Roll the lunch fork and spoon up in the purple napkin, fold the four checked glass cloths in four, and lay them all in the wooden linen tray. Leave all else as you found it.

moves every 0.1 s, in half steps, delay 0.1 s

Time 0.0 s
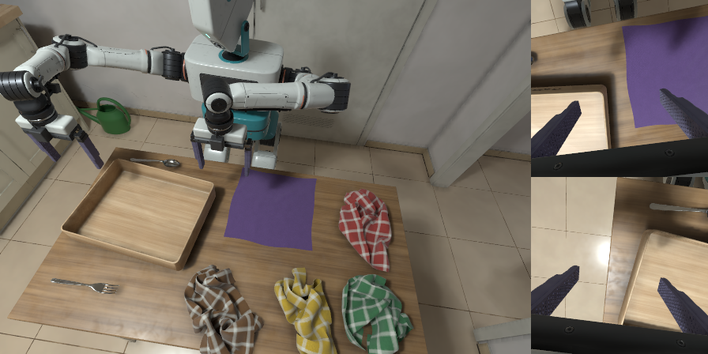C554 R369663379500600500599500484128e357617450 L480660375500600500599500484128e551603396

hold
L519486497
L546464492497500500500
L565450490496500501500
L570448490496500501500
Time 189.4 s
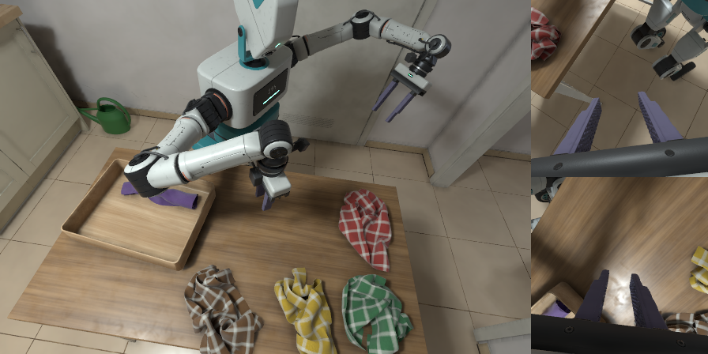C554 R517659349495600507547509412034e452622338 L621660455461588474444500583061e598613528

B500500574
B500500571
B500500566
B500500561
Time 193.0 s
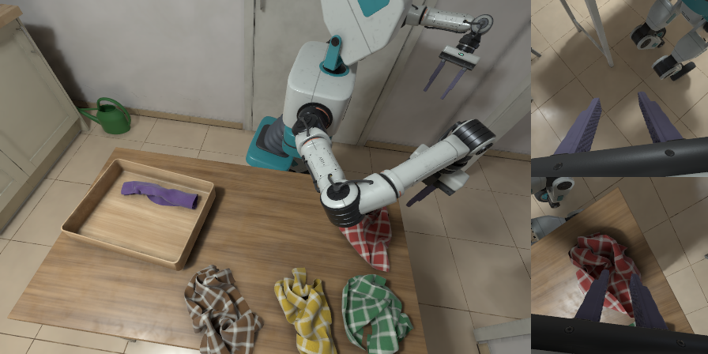C554 R610659353494600506568509427034e553623326 L685660481469588465425500567061e643613548

B500500439
R497500500 B500500434
L500500497 B500500430
B500500427
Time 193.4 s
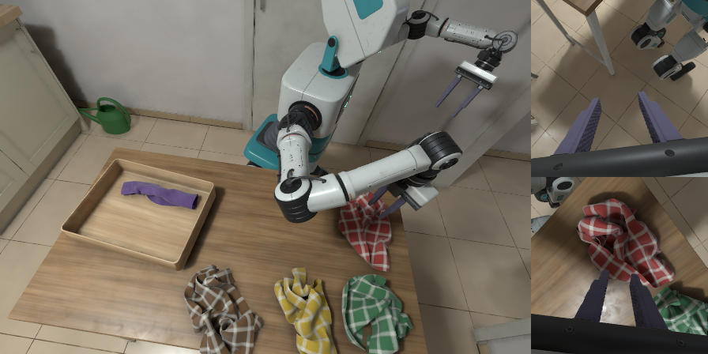C554 R584660342495600507550509414034e519623329 L686660450462588473442500582061e661613523

B500500424
B500500422
B500500420
B500500418
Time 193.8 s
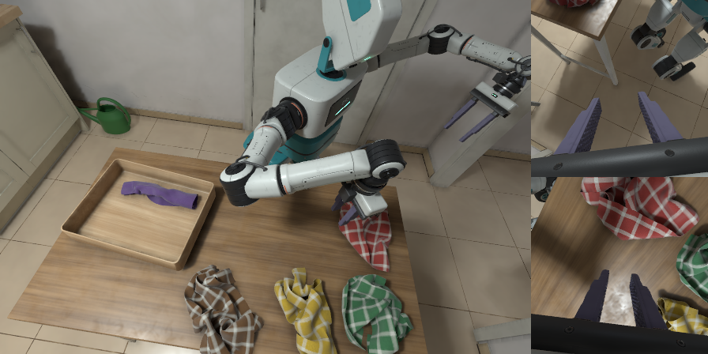C554 R555660337497600508528509404034e488623340 L679660418456588483463500593061e673613494

B500500417
B500500417
B500500418
B500500418
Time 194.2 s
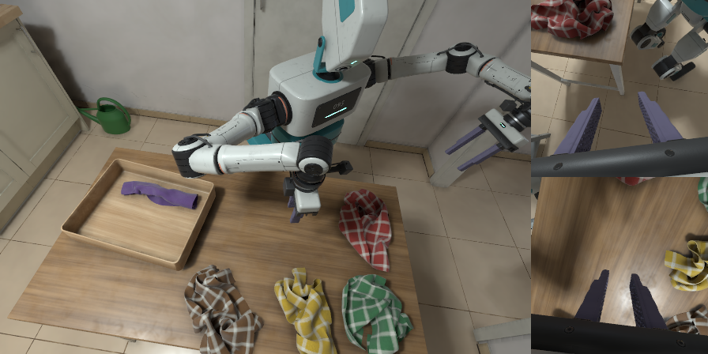C554 R523660340499600509503509400034e460623360 L664660386453588495488500599061e677613462

B500500419
B500500422
B500500424
B500500427
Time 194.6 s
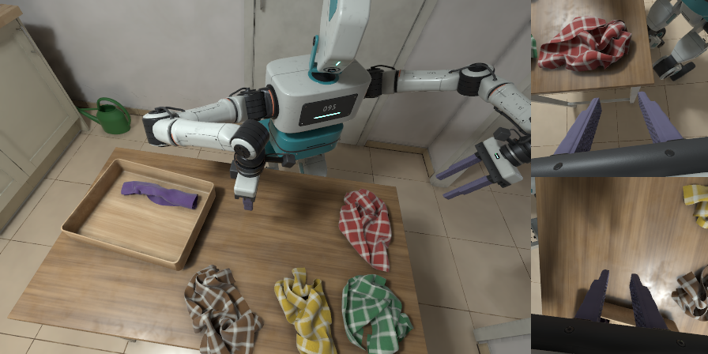C554 R494660351501600508478509403034e437623385 L642660361454588506513500599061e673613431

B500500430
B500500434
B500500438
L501500502 B500500443
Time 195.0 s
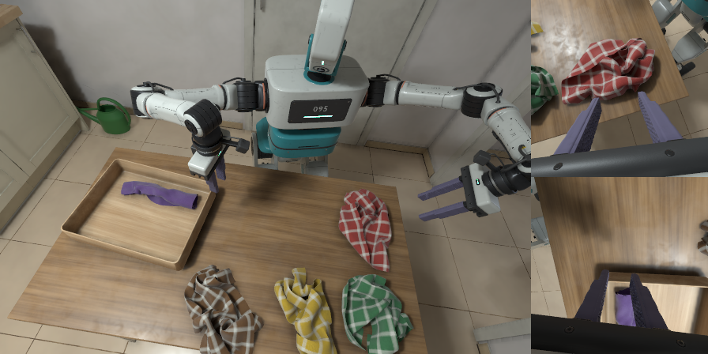C554 R472660365503600508459509409034e424623410 L619660344456588516533500594061e664613406

B500500449
R502500499 B500500454
B500500459
B500500465
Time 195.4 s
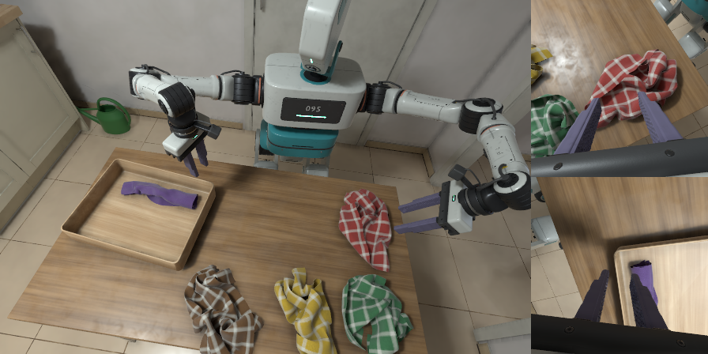C554 R459660377504600507446509416034e418623429 L601660335459588522546500589061e655613390

B500500472
L503500500 B500500478
B500500485
R502500499 B500500492
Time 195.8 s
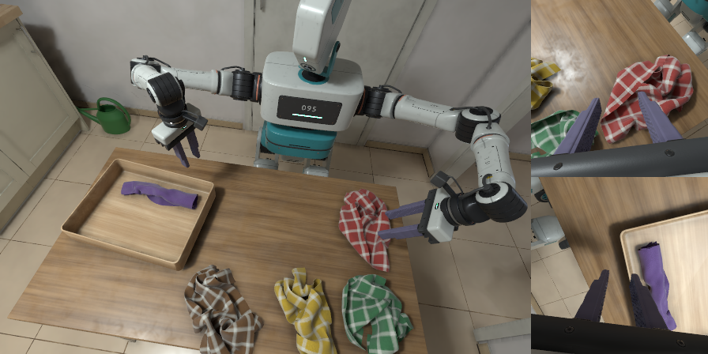C554 R453660384505600507440509420034e416623438 L592660332460588525553500585061e650613383

hold
hold
hold
hold
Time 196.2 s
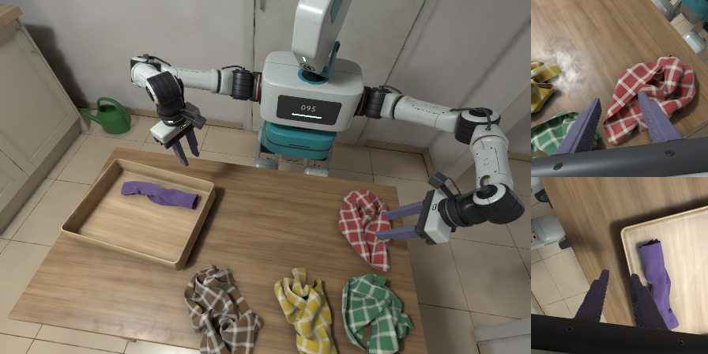C554 R453660384505600507440509421034e416622438 L592660332460588525553500585061e649613383

R529498491495488494504 L499502508495512497500
R558494485487476488508 L497504515489522493503
R568492481486472486500 L497504518488526492500
R568494481486474486506 L499504517488526492500
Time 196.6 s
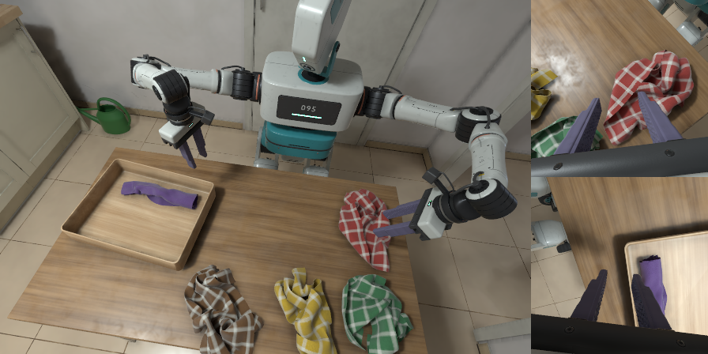C554 R463658381511599501452506412042e417622436 L591661335467591524564503577061e650612383

R568494481487474485500 L499504517488526492500
R567492483487472485504 L497504518488526492500
R568492481487472485500e505492488 L497504515489526493500
R568492481486474483504 L497504515489526493500
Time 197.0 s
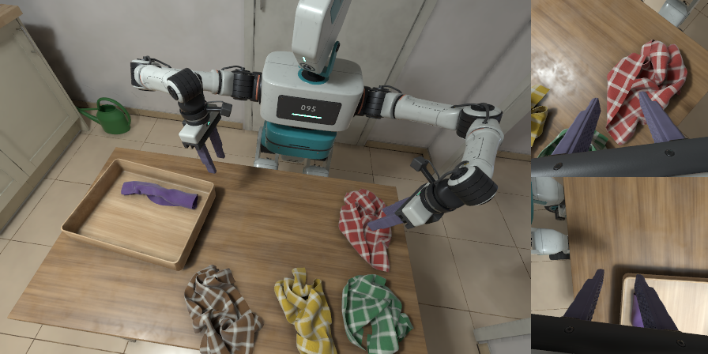C554 R478657377522597495472501404050e418621433 L591662338477595521578505562064e650610384

R568492484484474485500 L499504517486526493500
R568494484486472486504 L497504515486524493503
R568492481486472486500 L497504515489524493500
R568492481486474483504 L497504515489526493504e499488508
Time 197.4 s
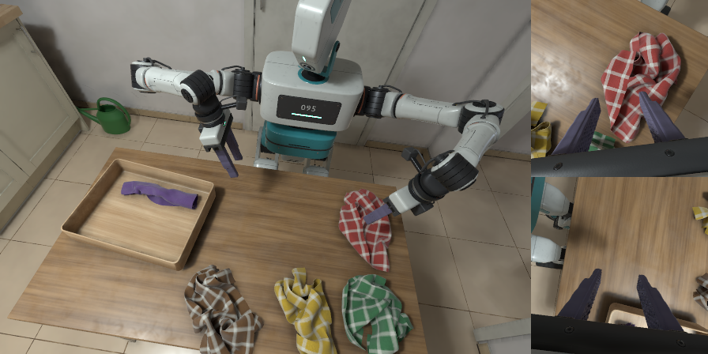C554 R494655373534593490493492401058e420620428 L590663342486598515589506545064e651609386

R566492485486474483500 L496504517488526492500
R566490485487472485504e512496477 L496504517488526492500
R568490484486472486500 L496502514488526492500
R568492484486474486504 L497502515488526492503
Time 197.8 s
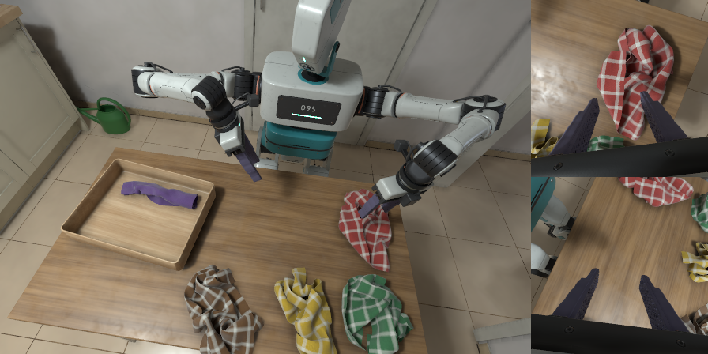C554 R509653370547588489512482402066e423620422 L590664345495600507597503526068e651606388

R566492485487474485500 L496504517489526493500
R562492487487476485500 L498504513489524493500
R539494490492486491500 L498502507493514495500
hold
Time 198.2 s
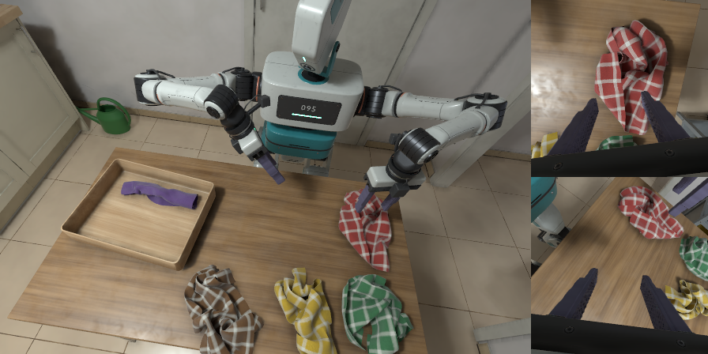C554 R521652367556582491526472408070e427621416 L589664348500600500600500509071e652606388

R500500500499500498500
hold
R500500500
L500502503500500503492
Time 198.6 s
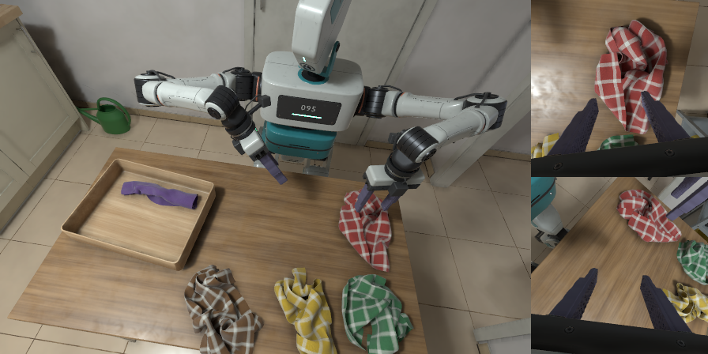C554 R521652367557582490526471408070e426622416 L589664348500600500600500509071e651606388

L500514513502502509500
L501526523502504514485
L499532527503504519500
L498532528503504519493
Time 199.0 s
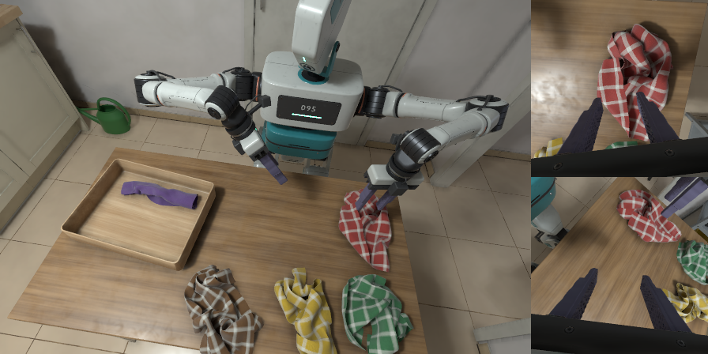C554 R521652367557582490526471408070e426622416 L589669352491600501599509507056e658611391

L499532527503504519500
L499530527503506519492
L501530528503506519500
L499530527503504519494
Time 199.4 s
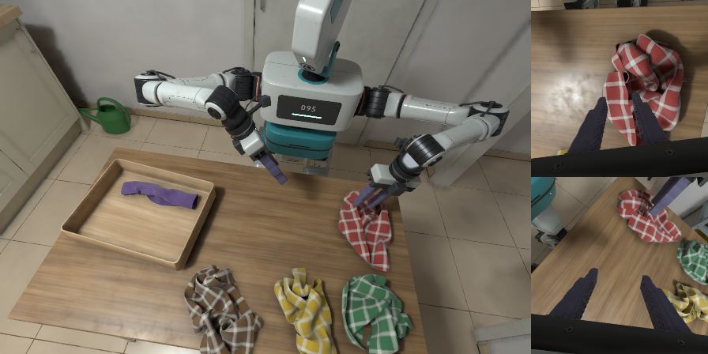C554 R521652367557582490526471408070e426622416 L589675358479598503598521504040e665617395

L497532524504504517500e530528527
L494534521503504516500
L493536516
L492538509
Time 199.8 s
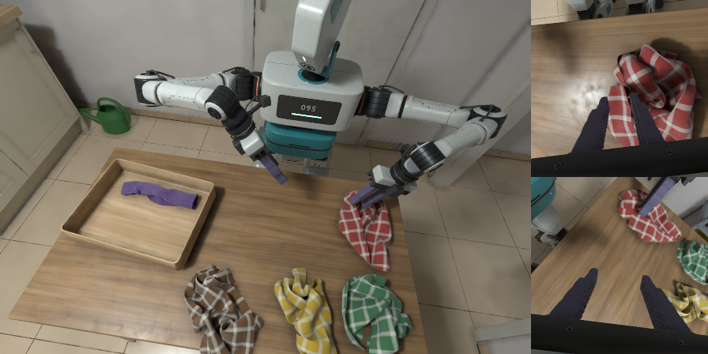C554 R521652367557582490526471408070e426621416 L587684363466594506594534502034e672625401

L488538505500500500500
L487536503
L494522502
L498508501
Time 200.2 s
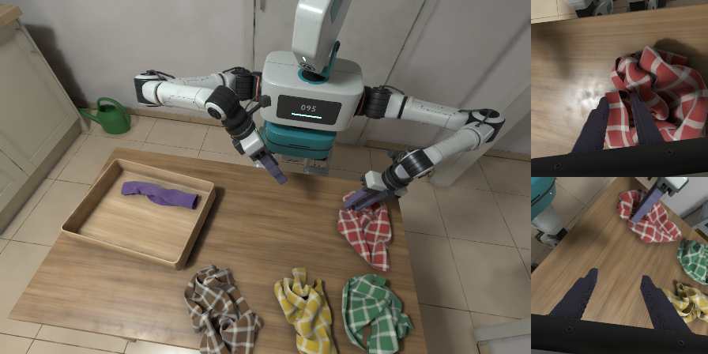C554 R521652367557582490526471408070e426621416 L585691364467594506594533502034e672626400

hold
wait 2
L500498500500500500466
hold
hold
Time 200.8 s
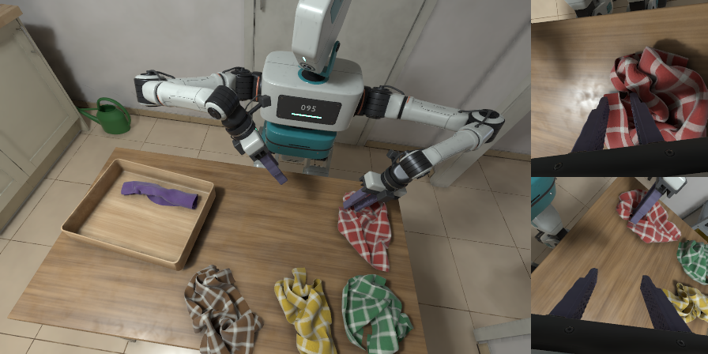C554 R521652367557582490526471408070e426621416 L585691364466594506594533502034e672626400

hold
hold
hold
hold
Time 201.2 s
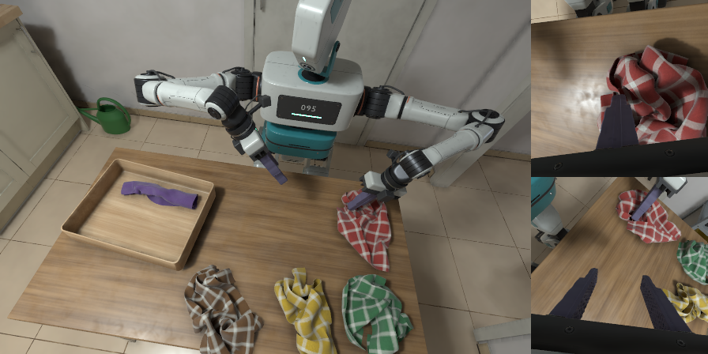C554 R521652367557582490526471408070e426621416 L585691364466594506594533502000e672626400

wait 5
L500482497501500502500
L499464496
L499458496500500503500
L498458494e498484504
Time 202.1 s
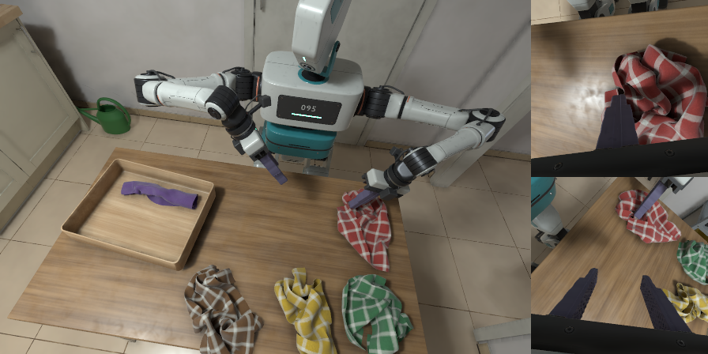C554 R521652367557582490526471408070e426621416 L585686363466594506594534502000e672626400

L500458494501500502500e496482501
L499456496501500502500e494484500
L499458496500500503500
L499462496
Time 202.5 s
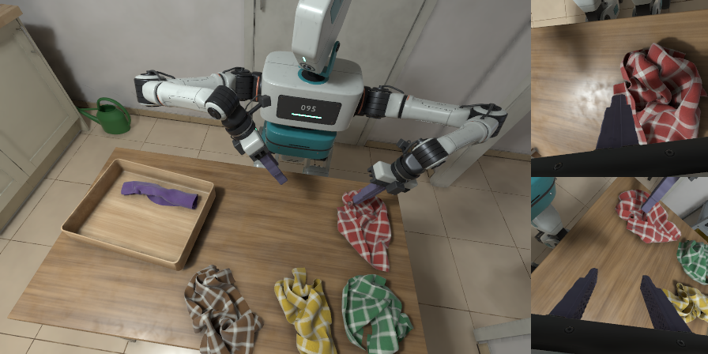C554 R521652367557582490526471408070e426622416 L585675362464593506593536502000e671622400

L499476496
L499492498
hold
hold
L499518498499500493540
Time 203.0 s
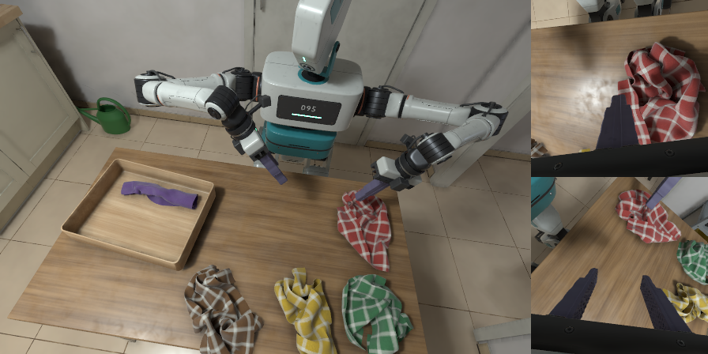C554 R521652367557582490526471408070e426622416 L585672362463593506593537502000e670621400

L496536495500498484540
L495542494499496480540
L495542494497496481540
L495540497496498483536
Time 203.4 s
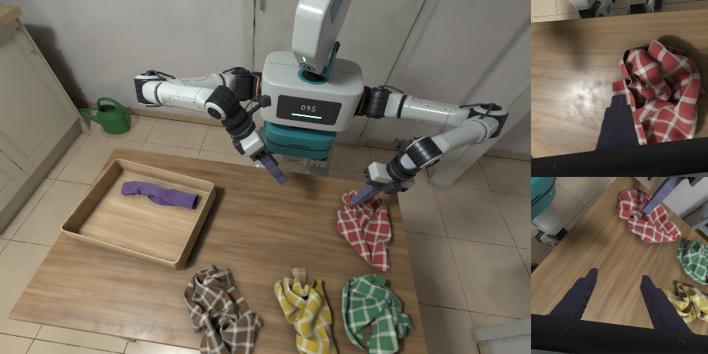C554 R521652367557582490526471408070e426622416 L584679361474597505597526504017e665619395

L495540497497498484500e476486478
L493540498e481492484
L494538500
L493538501
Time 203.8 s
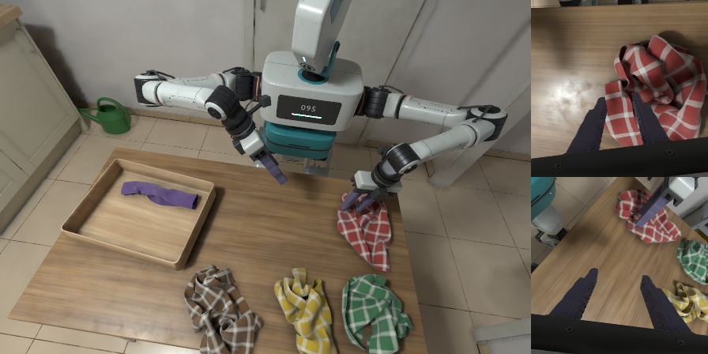C554 R521652367557582490526471408070e426622416 L582688360483598503598517504042e661618391

L493536501
L496522501
hold
L500500500
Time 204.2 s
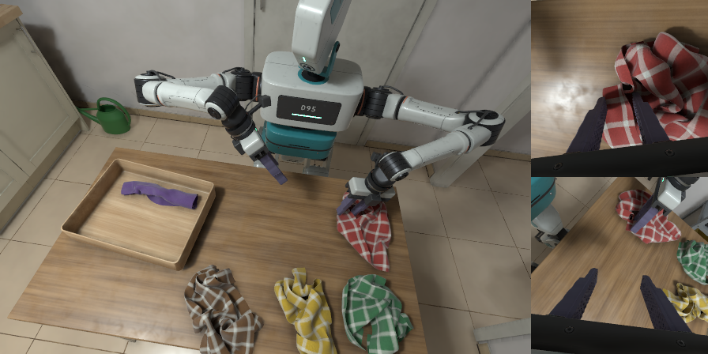C554 R521652367557582490526471408070e426622416 L581694360483598503598517504042e661619389

hold
hold
L500500500500500500490
hold
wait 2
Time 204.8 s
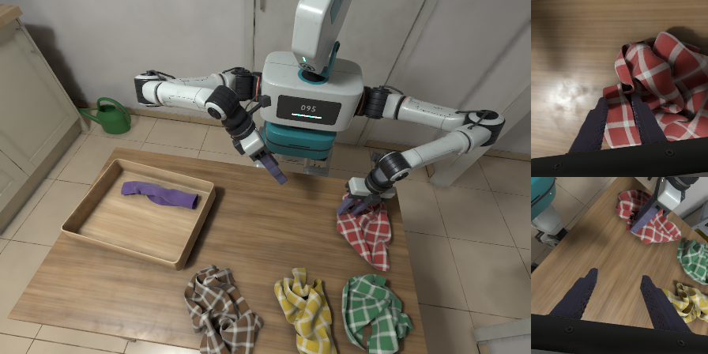C554 R521652367557582490526471408070e426622416 L581694360483598503598517504032e661619389

hold
hold
L500500500500500500490
hold
hold
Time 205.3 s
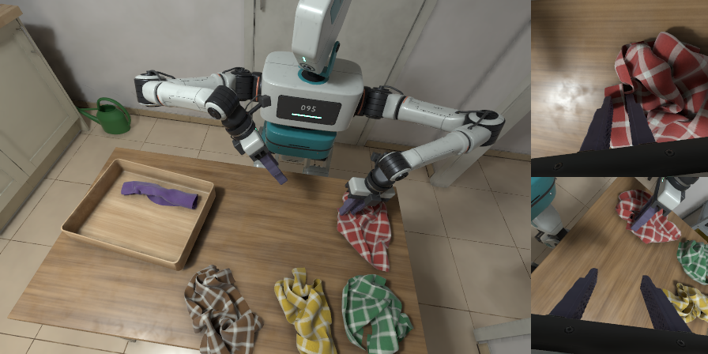C554 R521652367557582490526471408070e426622416 L581694360483598503598517504022e661619389

hold
L500500500500500500490
hold
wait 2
L500500500500500500494
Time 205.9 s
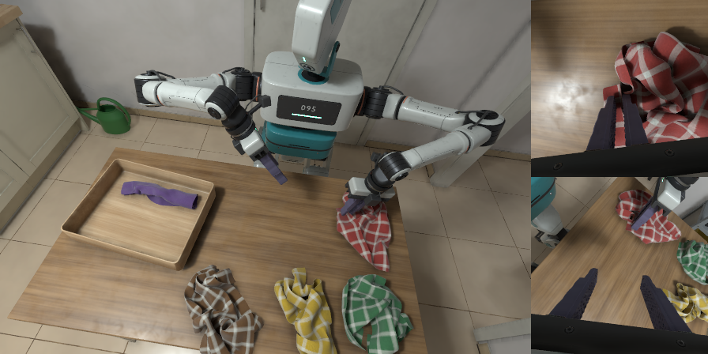C554 R521652367557582490526471408070e426622416 L581694360483598503598517504012e661619389

L500500500500500500494
hold
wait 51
L502480499501500502500
L502458499501500504500
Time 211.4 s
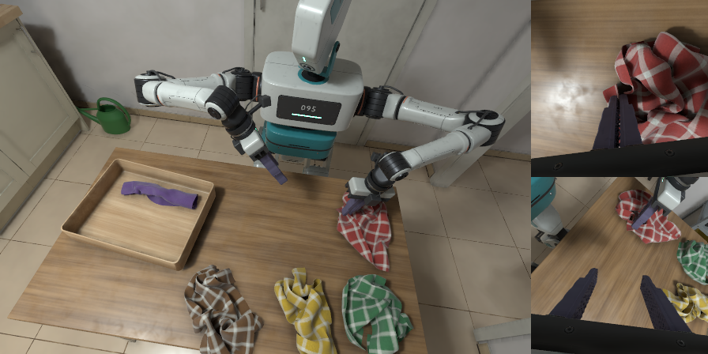C554 R521652367557582490526471408070e426622416 L582692360482598503598518504003e661619390

L502448499500500506500
L502448499501500504500
L500450500502500506500
L499450498502500506500e505486512
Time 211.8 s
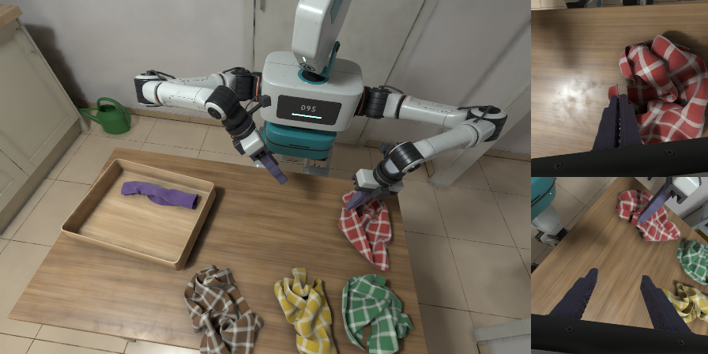C554 R521652367557582490526471408070e426622416 L582681360478597504597522505003e663617393

L502450499501500504500e502482512
L502454499501500504500
L502472499
hold
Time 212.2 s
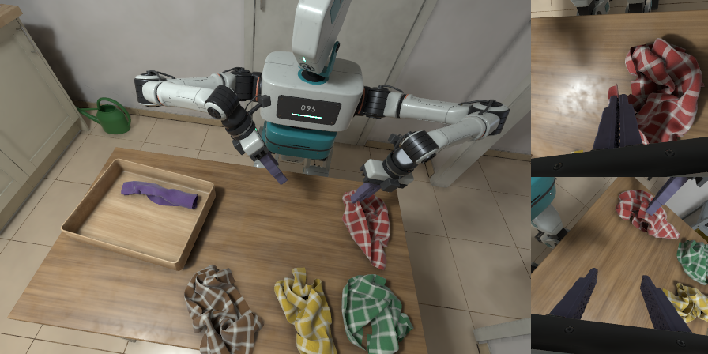C554 R521652367557582490526471408070e426622416 L582672360475597504597525505003e664615394

hold
hold
hold
hold
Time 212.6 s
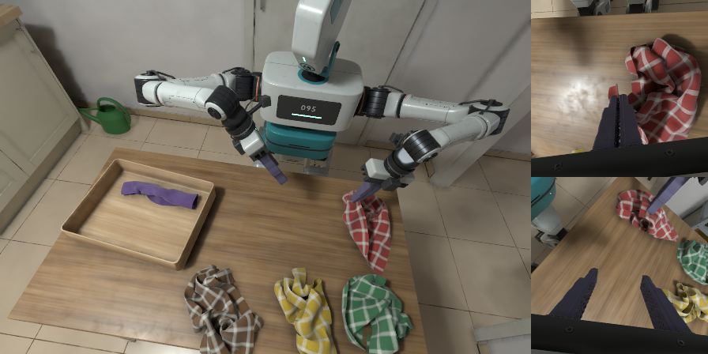C554 R521652367557582490526471408070e426622416 L582672360475597505597525505003e663615394

R498500501500500497506 L499494498500498503497
R488494502504502489500 L496466495502492509500
R477490504507506478513 L496434493503486513500
R471486503508508472500 L495420491505484515500
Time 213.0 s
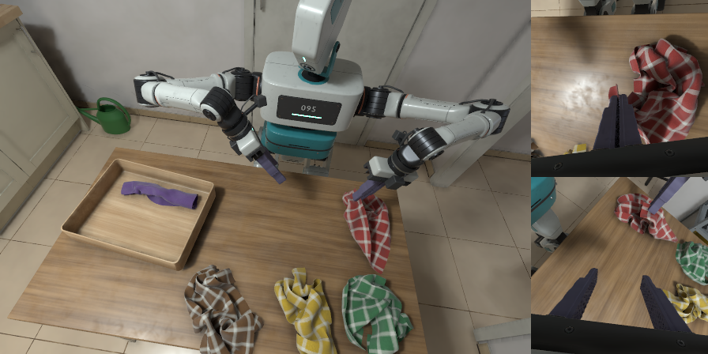C554 R519651367563577491521472406083e423625420 L582664359469595504595530511002e664614396

R471486503509506471506 L495420491506484516500e503484513
R471486503509506471500 L495422491506482516500
R473486502509508471507 L494420490506482516500
R473486505509508474500 L494420490506484516500
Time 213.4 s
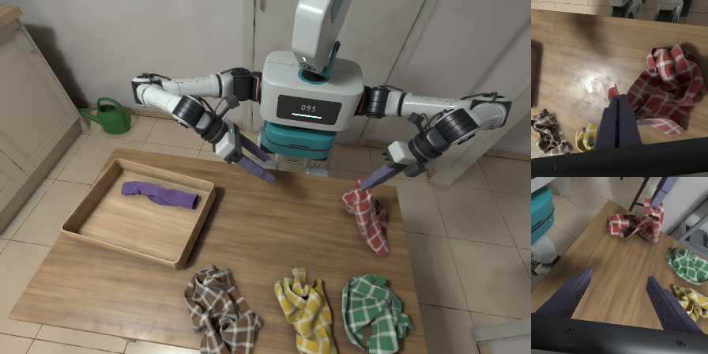C554 R513648368577564492511474404096e418631427 L581649357459591503589540523002e665612398

R471486503509508474506 L492422491506484516500
R470484502509506471500 L489422493507482518500e495482510
R470484502509506471506 L486424496508482519500e495480510
R470484502509508471500 L483426496511482519500
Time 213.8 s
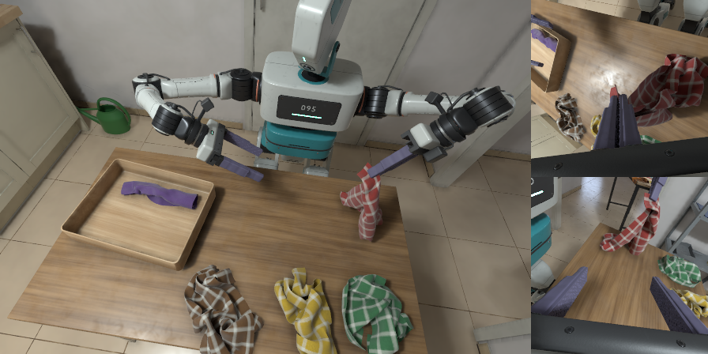C554 R506644369589544491500481402108e414638438 L578629355445584501578550538002e664608400

R471486503508508472507 L482426497513482521500
R469486503509506474500 L480426498513482521500
R469484500511506472506 L480424498513480521500
R469484500509508471500 L480426498513480521500e492482506
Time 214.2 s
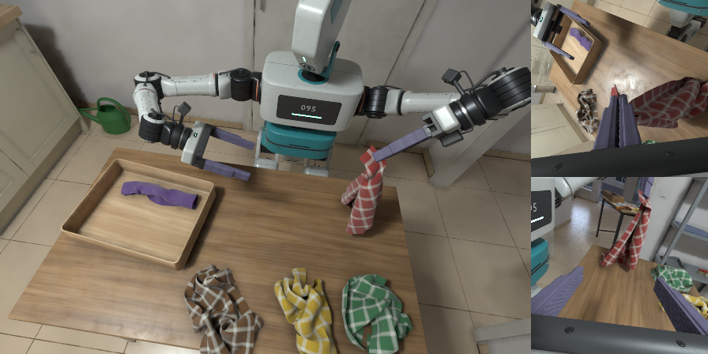C554 R499641369596525489491490401121e412641446 L574612354433574500563557553002e662605399

R469484503508508472507 L480426498513482521500e491480508
R469484503508506472500 L480424498513482521500
R470486502509506474500 L483430496511484519500
R482492500505504485500 L490458498506490510500
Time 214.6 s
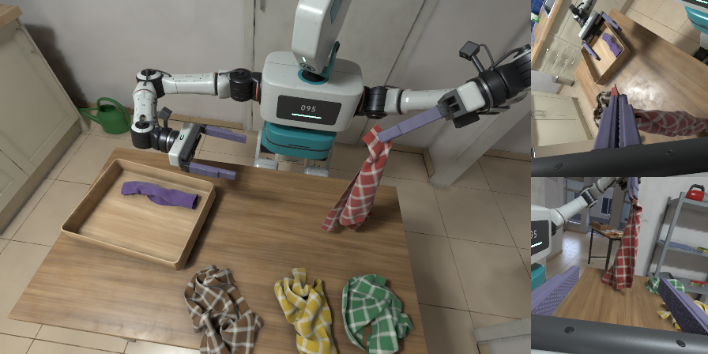C554 R492637370599505484484499401128e411643454 L570596354423563497546559566002e659601400

L496486501
R500500500
R500500500500500500500
hold
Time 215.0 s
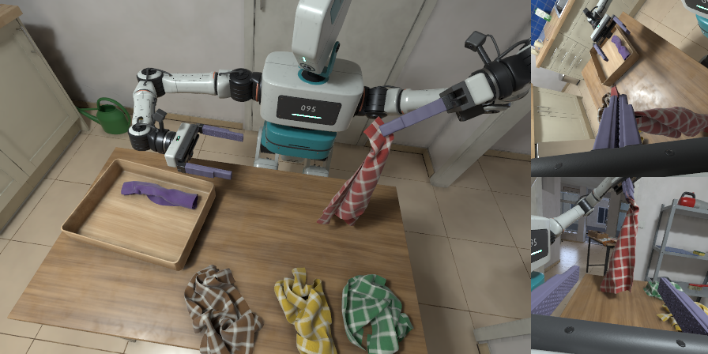C554 R491637370599504483483500401128e411643454 L570594354422562497544559567002e659600400

hold
hold
hold
hold
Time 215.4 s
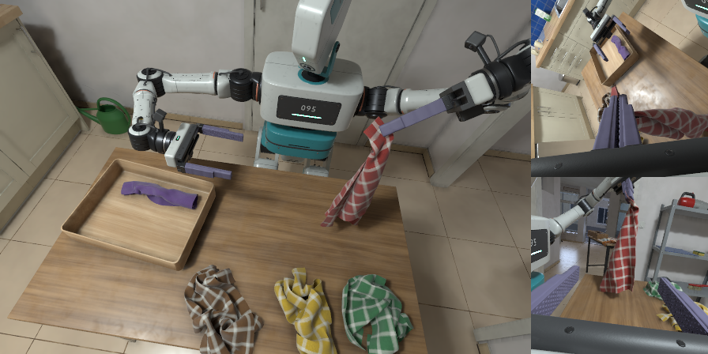C554 R491637370599503483483500401128e411643454 L570594354422563497545559567002e659600400

hold
hold
hold
hold
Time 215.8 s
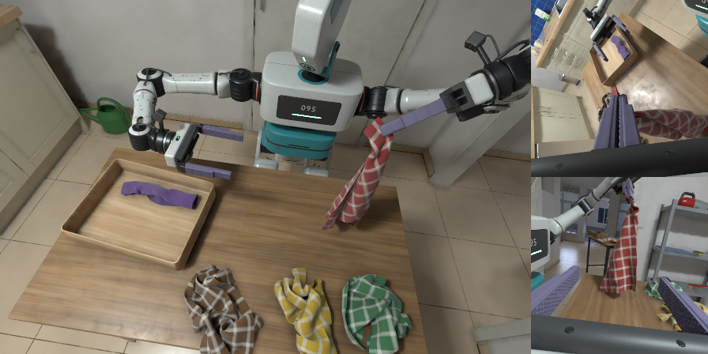C554 R491637370599504483483500401128e411643454 L570594354422563497545559567002e659600400

hold
hold
hold
hold
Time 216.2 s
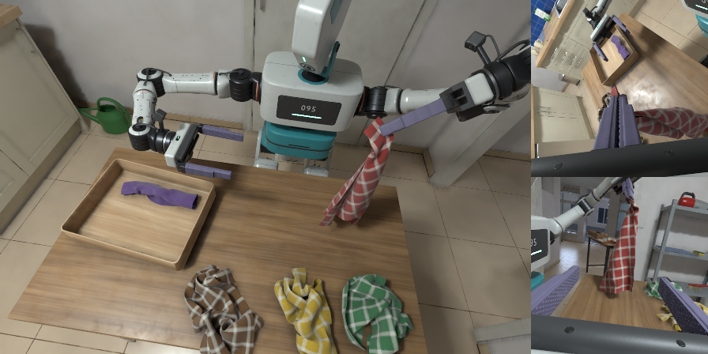C554 R491637370599504483483500401128e411643454 L570594354422563497545559567002e659600400

hold
hold
hold
hold
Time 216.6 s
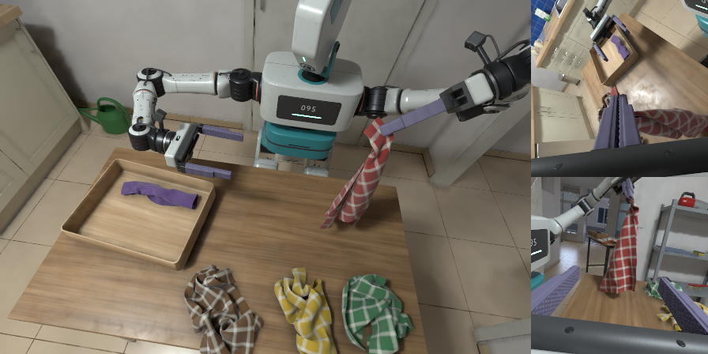C554 R491637370599504483483500401128e411643454 L570594354422563497545559567002e659600400

hold
hold
hold
hold
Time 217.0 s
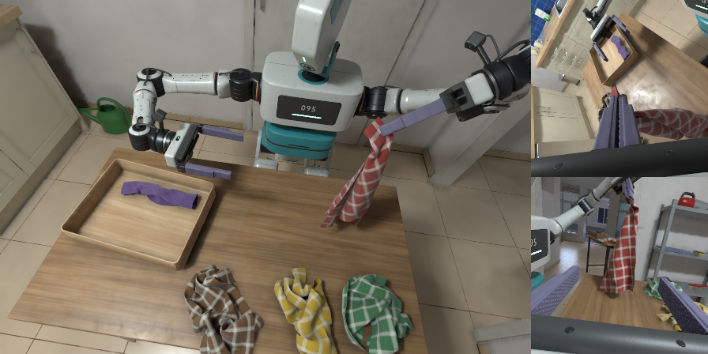C554 R491637370599504483483500401128e411643454 L570594354422563497545559567002e659600400

hold
hold
hold
hold
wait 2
